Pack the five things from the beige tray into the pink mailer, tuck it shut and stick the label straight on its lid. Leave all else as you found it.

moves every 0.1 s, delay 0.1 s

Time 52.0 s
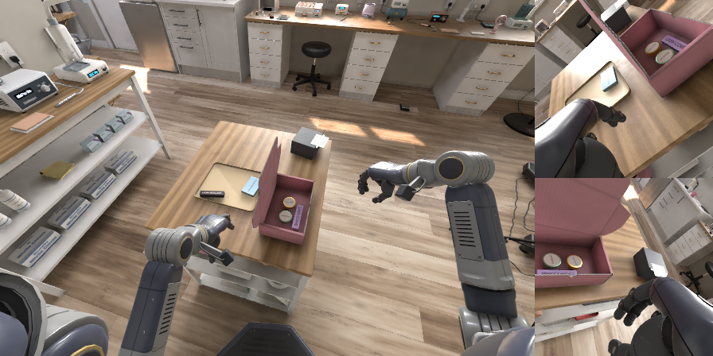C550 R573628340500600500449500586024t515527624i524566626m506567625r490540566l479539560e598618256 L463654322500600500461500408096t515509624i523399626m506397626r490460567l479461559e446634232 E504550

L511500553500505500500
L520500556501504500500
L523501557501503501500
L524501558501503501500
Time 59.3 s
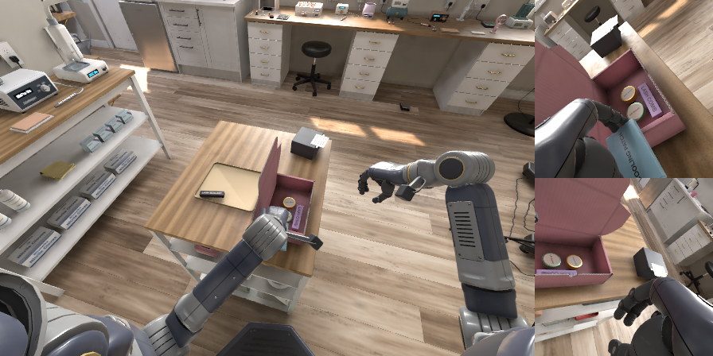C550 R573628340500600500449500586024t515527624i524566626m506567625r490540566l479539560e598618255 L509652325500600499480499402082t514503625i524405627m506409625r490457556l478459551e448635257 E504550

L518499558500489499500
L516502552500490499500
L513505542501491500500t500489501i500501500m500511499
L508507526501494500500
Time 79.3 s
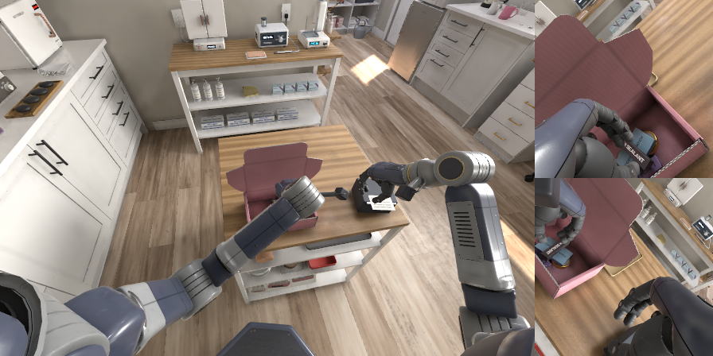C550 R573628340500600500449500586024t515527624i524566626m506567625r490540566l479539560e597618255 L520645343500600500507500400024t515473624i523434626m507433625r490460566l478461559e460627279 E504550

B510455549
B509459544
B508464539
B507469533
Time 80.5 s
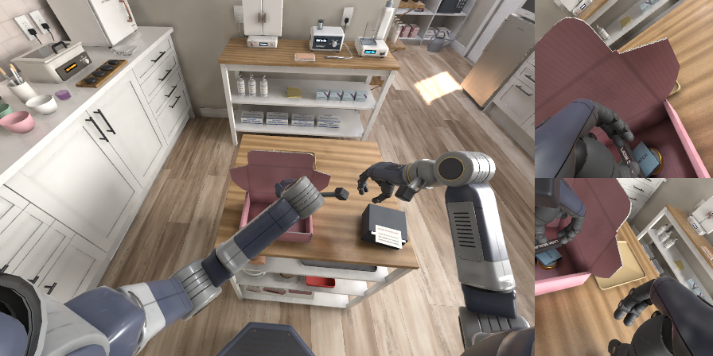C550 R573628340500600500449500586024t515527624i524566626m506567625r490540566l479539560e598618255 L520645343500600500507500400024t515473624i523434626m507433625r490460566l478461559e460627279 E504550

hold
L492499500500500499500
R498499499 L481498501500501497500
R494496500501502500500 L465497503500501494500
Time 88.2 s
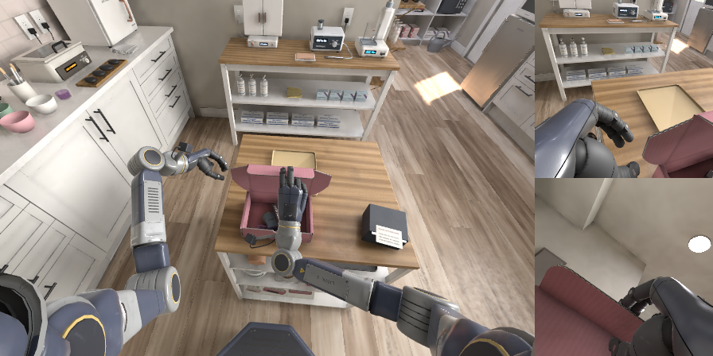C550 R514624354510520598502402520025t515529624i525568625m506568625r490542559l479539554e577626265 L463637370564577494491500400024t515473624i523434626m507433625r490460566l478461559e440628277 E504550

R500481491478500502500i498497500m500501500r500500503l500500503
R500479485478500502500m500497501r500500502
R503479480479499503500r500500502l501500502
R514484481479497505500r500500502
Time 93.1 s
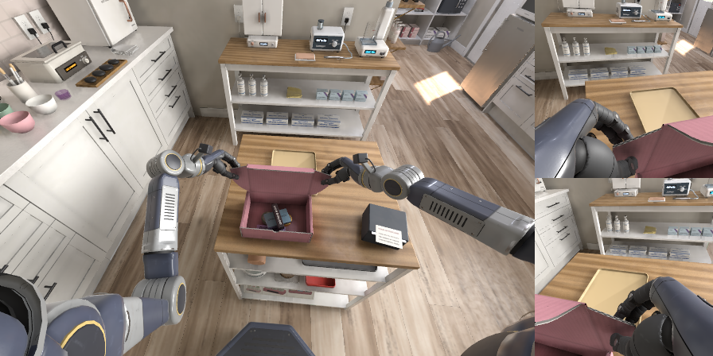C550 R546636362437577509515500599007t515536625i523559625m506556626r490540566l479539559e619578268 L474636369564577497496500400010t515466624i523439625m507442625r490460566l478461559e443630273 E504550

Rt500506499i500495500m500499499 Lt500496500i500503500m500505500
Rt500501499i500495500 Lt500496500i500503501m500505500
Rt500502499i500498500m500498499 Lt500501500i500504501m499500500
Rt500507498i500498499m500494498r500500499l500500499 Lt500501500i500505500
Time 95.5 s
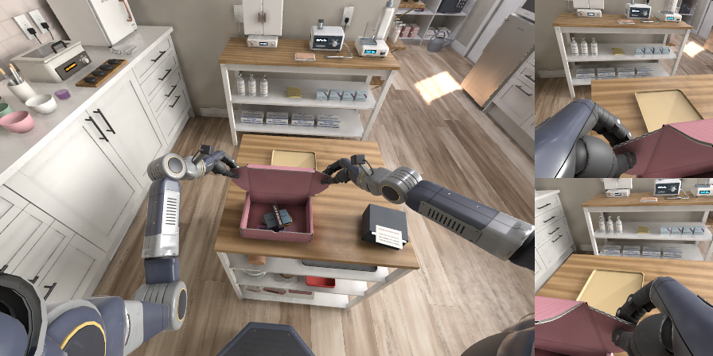C550 R546636360438577516526500597000t515540624i523553625m506553626r490542556l478542551e617590262 L474636368564577505509500400000t515461624i523448625m507447626r490458556l478458551e445632266 E504550

R494500489500525500500e469562481 L503500488500475500500
R493500490500528500500e464551490 L505500488500474500500
R491500490500528500500e462542498 L507500488500473500500i499503499m499512494r500499499
R489500490500528500500m499488494r500501500e461534506 L509501488500473500500
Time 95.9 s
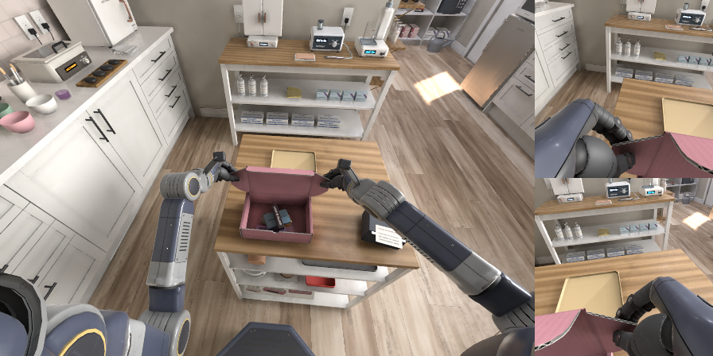C550 R545636357449577538560500580000t514541624i523553624m506556627r490542556l478542551e603612257 L474637364557577529545500411000t514460624i523448624m507446627r490458556l478458551e447635255 E504550

R487500491500526501500e463526513 L511500489500475499500
R485501491500523501500e467519517 L513500490500478499500
R484501492500517500500 L514500492500483500500t504487495m497514492
R484501493500513500500 L515500493500488500500
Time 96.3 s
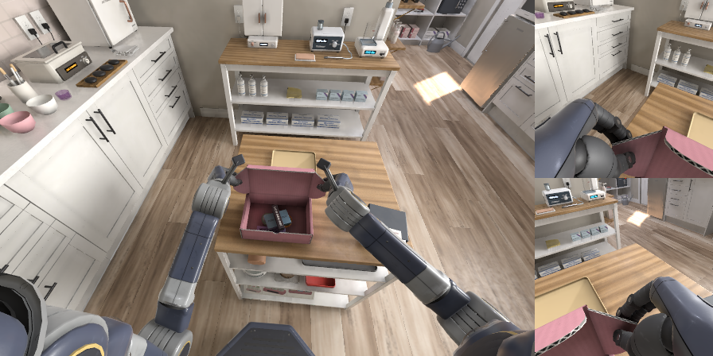C550 R542636355465577553583500556000t514541624i523554625m505554626r490543556l478542551e593620261 L476636361545577546571500430000t515460624i523447625m508446626r490457556l478458550e448635253 E504550

R484501496500510501500 L515501494499491499500m498511494
R483501497500507501500t502513495i499492497m500492496 L515501494499492499500
R485504494502505500500 L513503492502494500500i499507497m500508496
R488506490505503499500 L510506489505497500500
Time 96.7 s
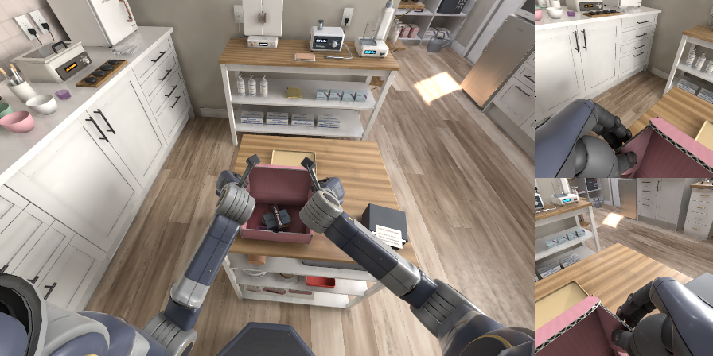C550 R537636353474577559591500541000t516540624i523556626m505552625r490543556l478542551e584622267 L481636359537577553582500443000t517460624i524445626m505449625r490457556l478458550e450635256 E504550

R490510485508501499500t498513495i498491497m501494497e498508484 L506510485508500499500t499486495i499507497
R492514482510499499500e502508476 L504513482510501499500
R492517481511498499500e505507473 L503516481511501499500
R493519483512498500500 L503518483512502499500
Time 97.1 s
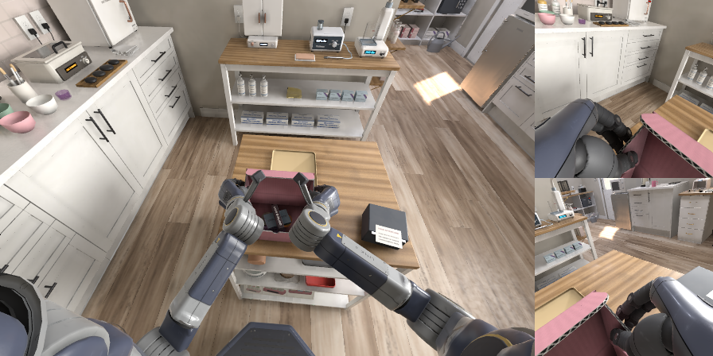C550 R535639348478568570593492536000t518540624i523557626m507552625r490543556l478542551e584626258 L482639353534568565585508447000t518460624i524443625m506449625r490457556l478458550e445635243 E504550

R493521485512498500500 L504520485512502499500
R493522487510498499500 L504522486511502499500
R494520491508498499500t496512496 L504520490509502499500t498487495i498508498
R494517494506497500500 L504517494506502499500
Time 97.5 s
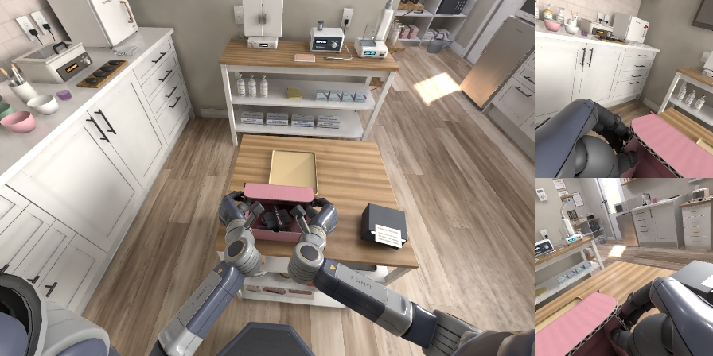C550 R534645342480554582593484534000t518541624i523558626m507553625r490543556l478542551e587626254 L482646347535554577585516449000t518460624i524443625m506449625r490457556l478458550e440634232 E504550

R495512497503497500500 L504512497503502499500
hold
Lt496487496
hold
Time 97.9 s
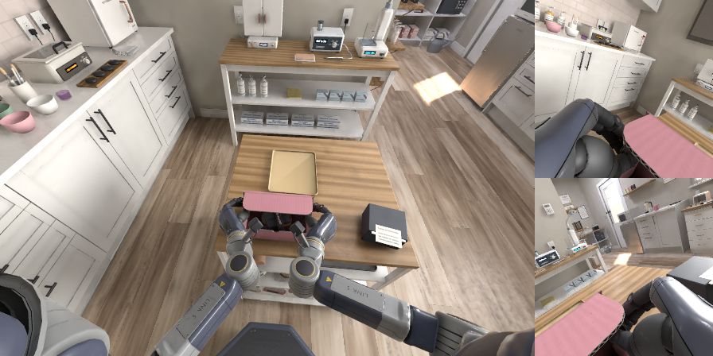C550 R534648341479549585592482533000t517540624i523558626m507553626r490543556l478542551e588625254 L482648346536549579585518450000t518460624i524442626m506448625r490457556l478458550e440633230 E504550

Lt497489496i499508497m500507496
Rt496513495 L504503500t499496498i499503499m500503498
Lt500501500i500499500m499500500
Lt500502500i500498500m500499500
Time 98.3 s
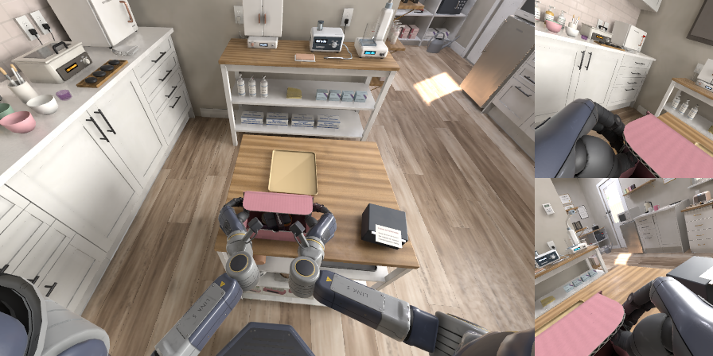C550 R534648341479549585592482533000t517540624i523558626m507553626r490543556l478542551e588625254 L482648346536549579585518450001t518461624i524441626m507448626r490457556l478458550e440633230 E504550

Lt500503500i500498500m500497500
Lt500504500i499498500m500496500
Lt499510500i500493499m500487500r500501504l500502503
Rt496512495i499489496 Lt498518500i500485498m500484499r500501503l500501503
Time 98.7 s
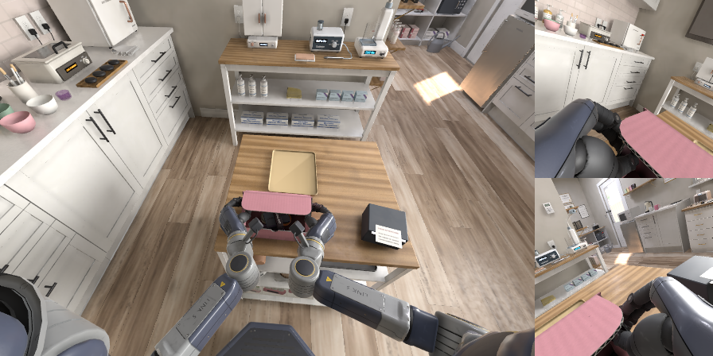C550 R534648341479549584592482534000t517540624i523557626m507553626r490543556l478542551e587625254 L482649345537549579584518449010t518465624i524436627m506443626r490457556l478458551e440633230 E504550

Lt498518500i499485498m500481500r500502506l501502505
Rt495513495i499491497 Li499484498m500487500r500501504l501501503
Rm499494497 Lt499506500i500496500l500500502
Li500502501r500500502l500500502
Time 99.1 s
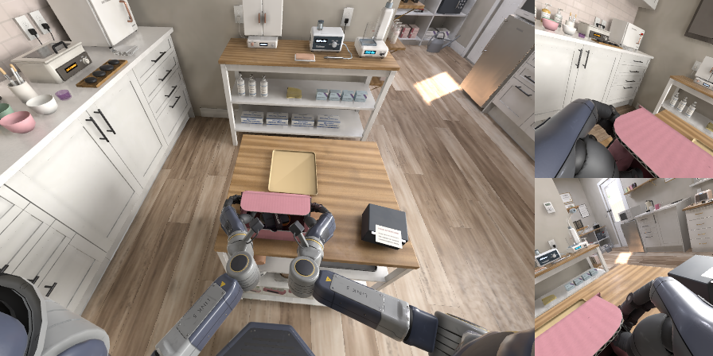C550 R533648341478549584592482534000t517540624i524556626m507552625r490543556l478542551e587625254 L483649345537550578584517449049t516483625i523417624m506422626r490459562l479460556e440633230 E504550

Li500505501r500500502
L499499498r500500502l500500502
L498499497r500500502l500500502
L497499494
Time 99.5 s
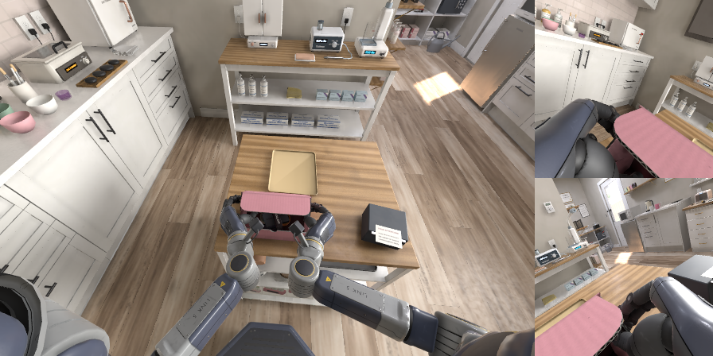C550 R533648341478549584592482534000t517540624i524557626m507552625r490543556l478542551e587625254 L483649345537550578584517449049t515485625i523421625m506421626r490459564l478460558e439633229 E504550

L496498490
L496497484r500500501
L494496478l501501501
L487494479
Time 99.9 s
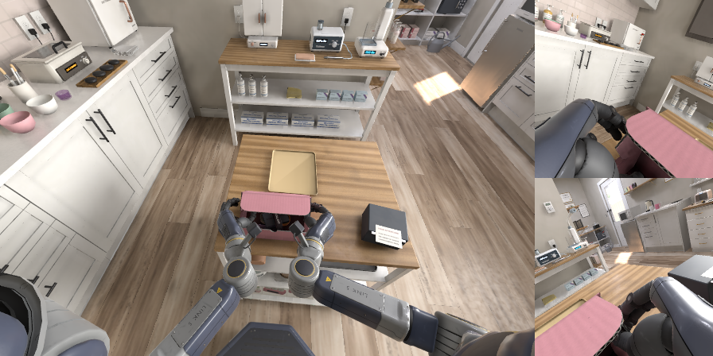C550 R533648341478549584592482534000t517540624i524557626m507552625r490543556l478542551e587625254 L481648341537550578584517449049t515485625i523421625m506421626r490459566l478460559e438632226 E504550

L479491483499501501500
L476485490497505504500
L477479496494510508500
Ri498491497m499495498 L484474499491515512500e490495494
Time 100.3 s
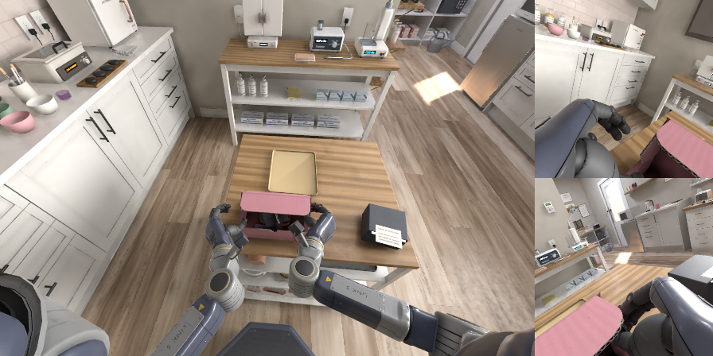C550 R533648341478549584592482534000t517540624i524557626m507552625r490543556l478542551e587625254 L473643334539554574580519444049t515485625i523421625m506421626r490459566l479461560e434626213 E504550

L492471501489519515500e482501512
L497470502488521517500e483507526
L500471501487521517500e499513533
L505473502487521517500e520519542
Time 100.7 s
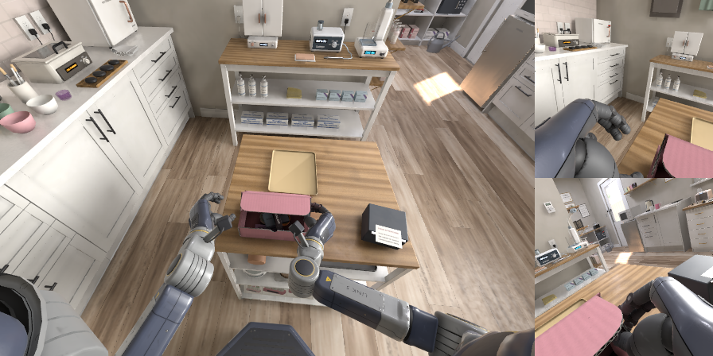C550 R533648341478549584592482534000t517540624i524557626m507552625r490543556l478542551e588625254 L469633334542572555560523424049t515485625i523421625m506421626r490459566l479461560e428627219 E504550

L516478504487522517500
L530484507487522516500
L545492511487521516500
L556498514488520515500
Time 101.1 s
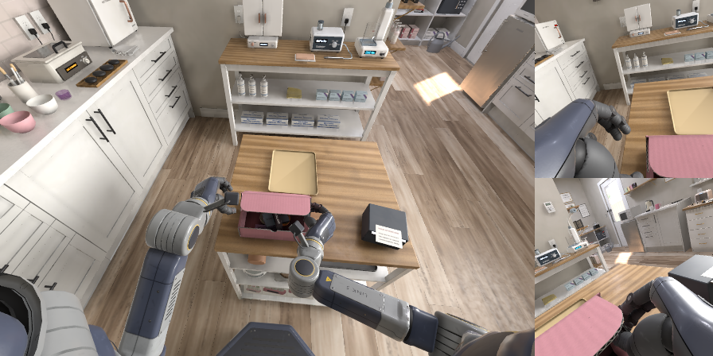C550 R533648341478549584592482534000t517540624i524557626m507552625r490543556l478542551e588625254 L478624335534591523523516404049t515485625i523421625m506421626r490459566l479461560e453635247 E504550

L558500514490518514500
Rt494513495i498490496m499496498 L552499512491516513500
L538499509493512509500
L523499505496507505500
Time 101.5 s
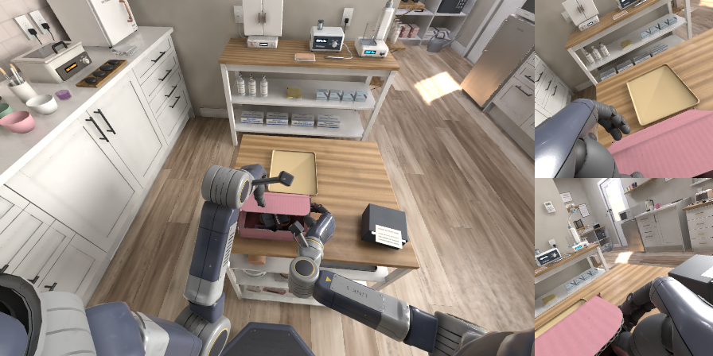C550 R533648340478549584592482534000t517539624i524556626m506552625r490543556l478542551e587625253 L499624340520598503497504400049t515485625i523421625m506421626r490459566l479461560e468631261 E504550

L509499502499503502500
L502499500
hold
hold
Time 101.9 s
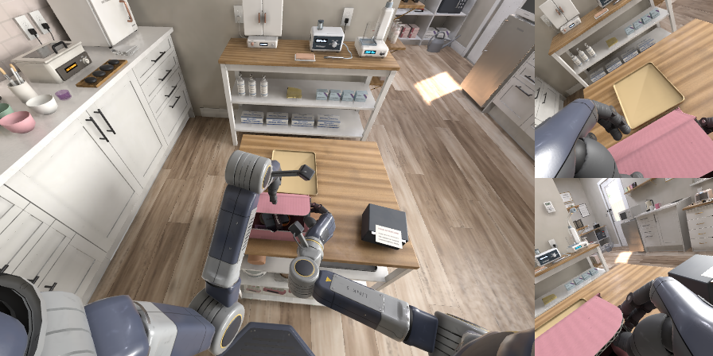C550 R533648340478549584592482534000t517539624i525556625m506552625r490543556l478542551e587625253 L505624341515599499491500400049t515485625i523421625m506421626r490459566l479461560e473628266 E504550

L498505498499499500500
L496510497498499500500
L495514497497499500500
L496517496
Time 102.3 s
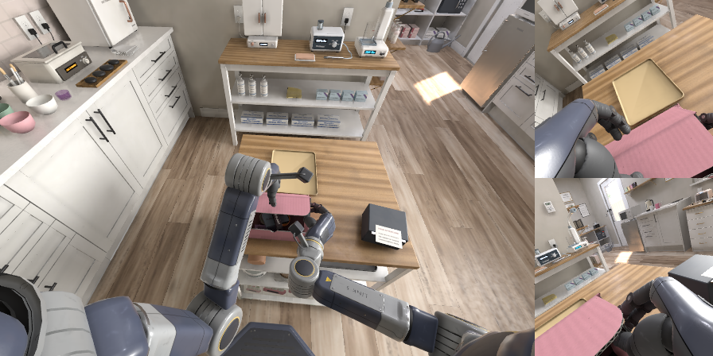C550 R533648340478549584592482534000t517539624i525556625m506551625r490543556l478542551e587625253 L504628340515599496492497400049t515485625i523421625m506421626r490459566l479461560e471629264 E504550

L497515496499500500500
Rt495510496i498493497m500498499 L498509497
Rt498504499i499498499m500499500 L499504498
Rt500499500i500501500m500501500
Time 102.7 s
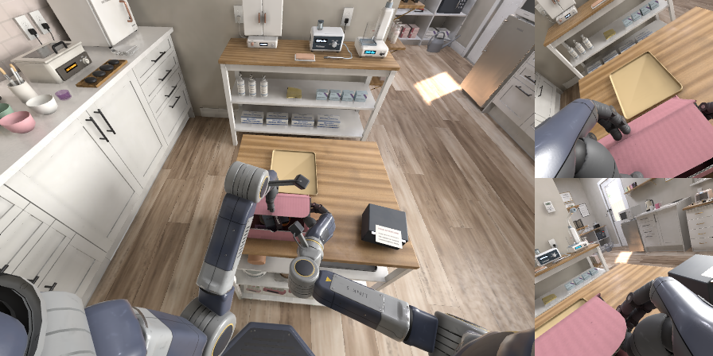C550 R533648340478550584592482535000t516539625i524556625m506552625r490543556l478542551e587625253 L504632340515599495492496400049t515485625i523421625m506421625r490459566l479461560e469631262 E504550

Rt500498500i500502500m500502500
R499501499t500497500i500503500m500504500 Lm500501500
Rt500496500i500504500m500505500
Rt499489500i501512500m500513500r500498503l501498502
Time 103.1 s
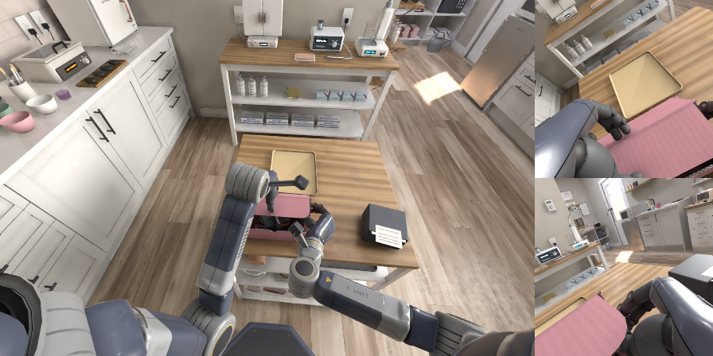C550 R533649340477550584592482535008t517536625i524560625m506556625r490543556l478542551e587625253 L504632339514599495492496400049t515485625i523421625m506421625r490459566l479461560e469631262 E504550

Rt499482500i500517500m500519500r500499503l500499503
Rt499478500i499520500m500522500r500498506l501498505
Ri499513500m500517500r500499505l500499503
Rr500500504l501498503 Lt500499499
